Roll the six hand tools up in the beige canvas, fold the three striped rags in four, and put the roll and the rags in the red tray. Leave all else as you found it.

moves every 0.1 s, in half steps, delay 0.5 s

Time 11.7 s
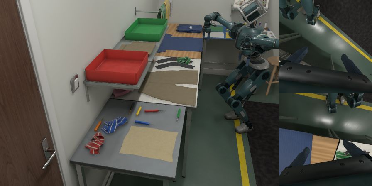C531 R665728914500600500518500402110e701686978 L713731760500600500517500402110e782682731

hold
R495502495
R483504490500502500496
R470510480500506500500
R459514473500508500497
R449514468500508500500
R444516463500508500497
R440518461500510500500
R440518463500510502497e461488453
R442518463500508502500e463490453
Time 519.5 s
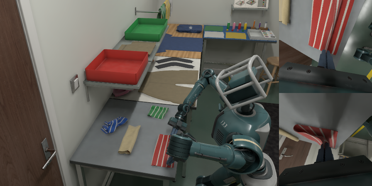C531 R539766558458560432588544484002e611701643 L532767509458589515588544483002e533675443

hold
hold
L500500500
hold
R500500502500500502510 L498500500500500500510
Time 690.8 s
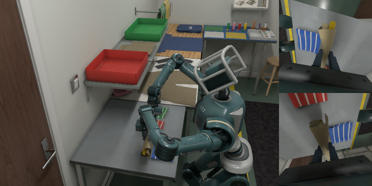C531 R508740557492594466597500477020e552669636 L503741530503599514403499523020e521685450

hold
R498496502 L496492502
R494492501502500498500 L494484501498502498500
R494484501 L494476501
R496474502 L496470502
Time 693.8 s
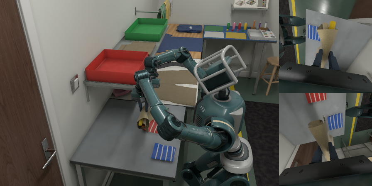C531 R505693558493594467597499477020e559655630 L499692531504599513403500524020e525665460

R500500500
hold
hold
hold
hold
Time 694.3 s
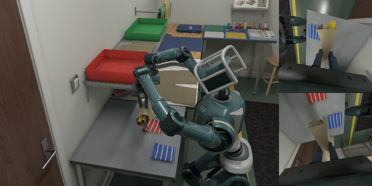C531 R505689558492594467597500476020e560654629 L499687532504599513403500524020e527661462

R500494500 L502494498
R500484500e502482498 L500484498e500484500
R502472500e502468500 L500472500e500470500
R502464500e500460500 L502464500e500462500
R500458500e500460498 L502458500e500460502
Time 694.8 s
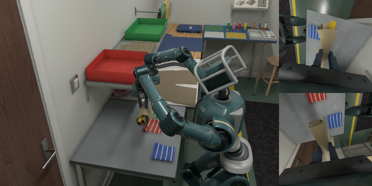C531 R504689558492594467597500476020e560654629 L499687532504599513403500524020e527661462

R500448500e500458496 L500448500e502456504
R500452500e500458498 L500452500e502458504
R500458500e500458500 L500458500e500458502
R500460500e500458500 L500460500e500460500
R500460500e500460500 L500460500e500460500
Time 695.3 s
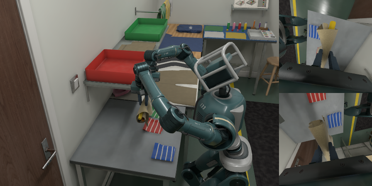C531 R505683558492594467597500477020e560648628 L499682531504599513403500524020e527656462

R500458500e500460500 L500458500e500460500
R500460500e500460500 L500460500e500460500
R500460500e500460500 L500460500e500460500
R500460500e500460500 L500460500e500460500
R500458500e500460500 L500458500e500460500
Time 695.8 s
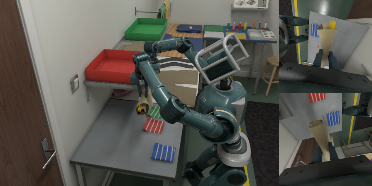C531 R505671558492594467597500477020e560637628 L499669531504599513403500524020e527644462

R500462500e500462500 L502462500e500460500
R500462500e500462500 L500462500e500460500
R502462500e500462500 L500460500e500462500
R502460500e500462500 L500460500e500462500
R500462500e500462500 L500464500e500462500
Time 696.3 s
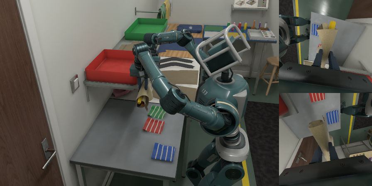C531 R504660558492594467597500476020e560626628 L499658531504599513403500524020e527633462

R500462500e500462500 L500464500e500462500
R500462500e500462500 L500462500e500462500
R500462500e500462500 L500462500e500462500
R500464500e500462502 L500464500e498462498
R500472500e498462504 L500470500e498464496
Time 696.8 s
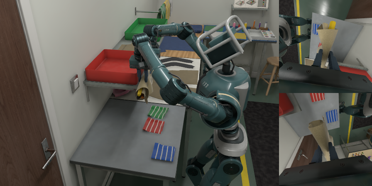C531 R505649558492594467597500477020e560615628 L499647531503599513403500524020e527622462

R500482500e500474504 L500480500e498476496
Le500490498
hold
hold
hold
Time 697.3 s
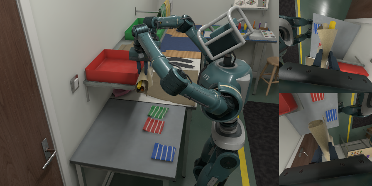C531 R505639558492594467597500477020e560604628 L499637532504599513403500524020e527612462

hold
hold
hold
hold
hold
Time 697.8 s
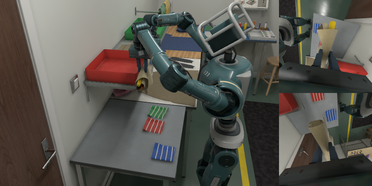C531 R504637558492594467597500476020e560601628 L499635532504599513403500524020e527609461

hold
B501498500
B502496500
B503495500
B503495500
B504494500
B504493500
B505492500
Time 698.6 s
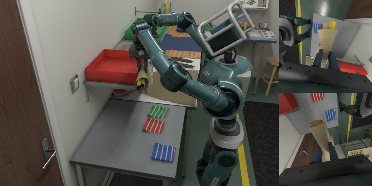C531 R504637558492594467597500476020e560601629 L499635532503599513403500524020e527609462

B505491500
B505491500
B505492500
B505492500
B505492500
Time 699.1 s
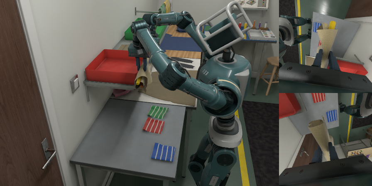C531 R503637562492594467597500476020e559601632 L498635535503599513403500524020e526609465

B505492499
B504493499
B504494500
B503495500
B502496500
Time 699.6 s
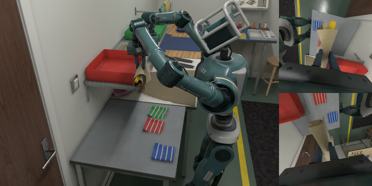C531 R502637567492594467597500476020e557601637 L496635541503599513403500524020e524609471

B502497500
hold
hold
B500499500
B501497500
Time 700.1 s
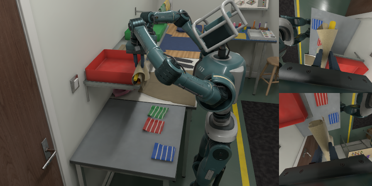C531 R500637571492594467597500476020e556601642 L495635545504599513403500524020e523609475

B502496500
B503495500
L500500500 B504494500
B505493500
B505492500
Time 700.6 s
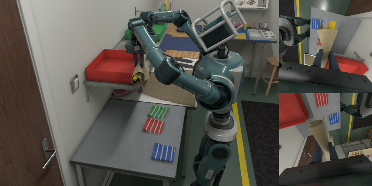C531 R500637572492594467597500476020e556601643 L494635546504599513403500524020e522609476

B505492500
B505491500
B505491500
B505491500
B505492500
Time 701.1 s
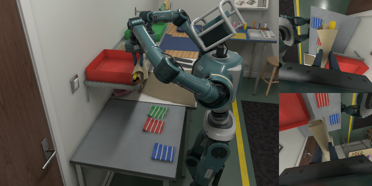C531 R499637575492594467597500476020e555601646 L493635549504599513403500524020e521609479

B504493500
B504493500
B504494500
B503495500
B502496499
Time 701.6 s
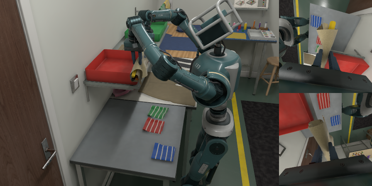C531 R497637581492594467597500476020e553601651 L492635555504599513403500524020e520609484

B502497499
hold
B501499501
B501497500
B503495500
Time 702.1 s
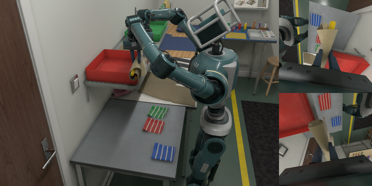C531 R496637585492594467597500476020e552601655 L490635559504599513403500524020e519609488

B504494500
B504494500
B502496500
hold
hold
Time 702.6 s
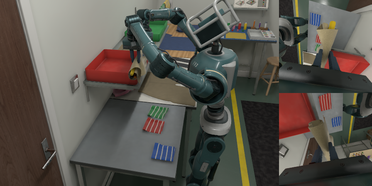C531 R496637586492594467597500476020e551601657 L490635560504599513403500524020e518609490

hold
hold
hold
hold
hold
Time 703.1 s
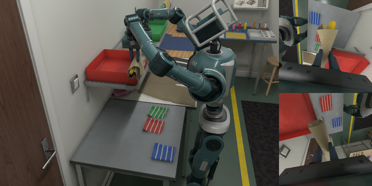C531 R495637589492594467597500476020e551601659 L489635563504599513403500524020e517609493

hold
hold
hold
hold
hold
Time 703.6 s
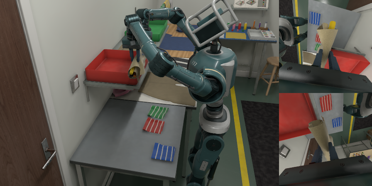C531 R495637589492594467597500476020e551601659 L489635563504599513403500524020e517609492

hold
hold
hold
hold
hold
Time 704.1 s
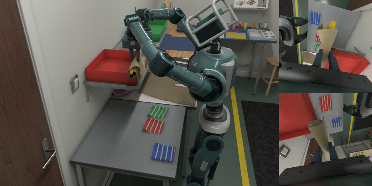C531 R495637589492594467597500476020e551601659 L489635563504599513403500524020e517609492

hold
hold
hold
hold
hold
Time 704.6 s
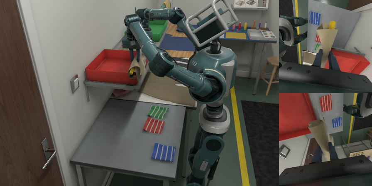C531 R495637589492594467597500476020e551601659 L489635563504599513403500524020e517609492

hold
R499500506 L499498506
R496500514 L496498514
R495500524500500502500 L495500524500500502500
R492498531500500504500 L492500531502500504500
R492498535502500504500 L492500535502500504500
R492498537 L492500537
R491500539502500502500 L491498539502500504500
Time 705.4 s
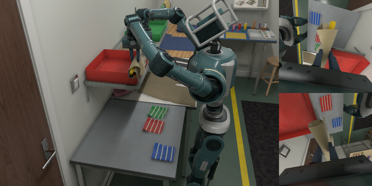C531 R495637589492594467597500476020e551601660 L489635563504599513403500524020e517609493

R489500539500500504500 L491498539
R491498539500500504500 L491498539502500504500
R491498539502500504500 L491500539
R490500537 L492500537502498504500
R490500537502500502500 L490500537502498504500
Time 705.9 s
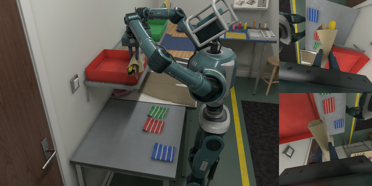C531 R493636598490594468597502476020e553602664 L487635571501599514403498524020e515607500

R491500539502500504500 L492500537500500504500
R491498539 L491498539500500504500
R491498539500500504500 L491498539502500504500
R492498537502500504500 L491500539502500504500
R492500537502500504500 L491502539502500504500
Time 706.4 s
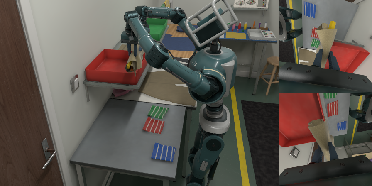C531 R490637608487594468597506476020e555604670 L485635582498599515403494523020e514606509

R493502540501500506500 L494502538502500504500
R493502540 L494500538501500506500
R493500540502500504500 L493500540501500506500
R493502540502500504500 L493502540502500504500
R494502538501500506500 L493502540502500504500
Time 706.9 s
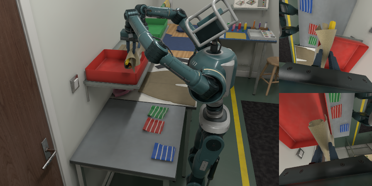C531 R488637619484594469597509476020e557606675 L482635593494599515403491523020e513605519

R494502538 L493502540501500506500
R493502540502500504500 L496502538501500506500
R493502540501500506500 L494500538501500506500
R493500540 L492500537502500504500
R494502538502500504500 L494502538502500504500
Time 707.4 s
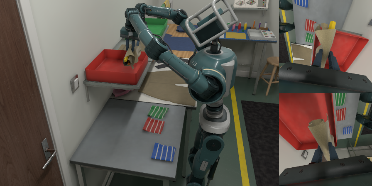C531 R486637630480593470596514477020e560609680 L480635604490598517404486523020e514606529

R492506535502500504500 L492506535502500504500
R489512529502500504500 L489512529502500504500
R486520520 L485520522
R482526516500500502500 L484528516500500502500
R480530514 L482530514
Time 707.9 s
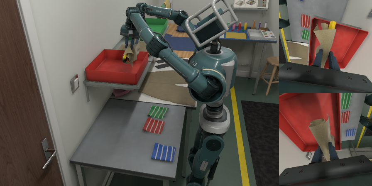C531 R484638641475592471596518477020e563611685 L478636614486597518404482523020e515607540

R482530512500500502500 L482532512500500502500
R482532512 L482532512
R482532512e496508502 L482530512502500502500
R484532512 L482532512
R489532507 L487534509
